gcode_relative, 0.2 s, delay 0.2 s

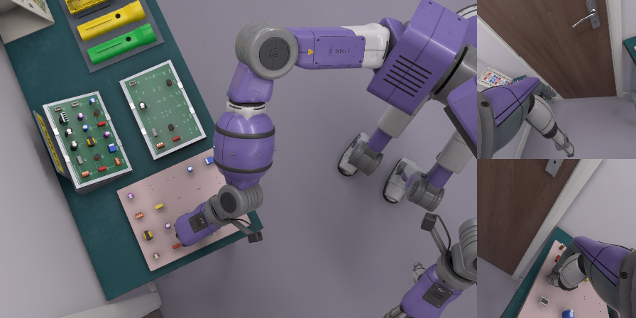R 609 -385 815, 4 -2 -100, 83 -55 5, 3, tips 15 34 125, 16 60 125, 6 44 72, -10 41 64. L 502 19 1020, 0 0 -100, -100 0 0, 96, tips 15 12 123, 21 -106 124, 4 -106 125, -13 -107 122. Base. Camera 639 -280 2048, -18 -9 -98, -53 85 2

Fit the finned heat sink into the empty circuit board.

T1 G91 G1 X-0.1 Y0.1 Z4.6 A0.0 B0.0 C0.0 S0.0
